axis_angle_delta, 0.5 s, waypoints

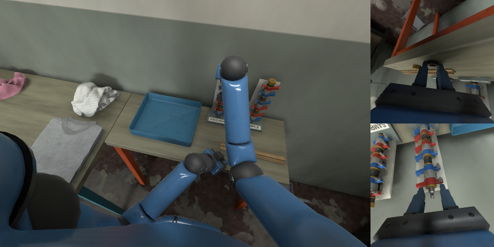R 694 -22 276, 71 -1 -71, 1 100 -1, 39. L 445 -75 19, 49 -51 -71, 72 69 0, 24. Base. Camera 100 17 756, 56 13 -82, 23 -97 0

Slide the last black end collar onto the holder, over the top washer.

right position: -0.5 0.0 0.1; rotation: 0.14 -0.92 0.37 0.1
left position: 1.4 2.0 5.8; rotation: 0.00 0.01 1.00 2.5; gripper: 1.6
base: 0.0 0.0 0.0
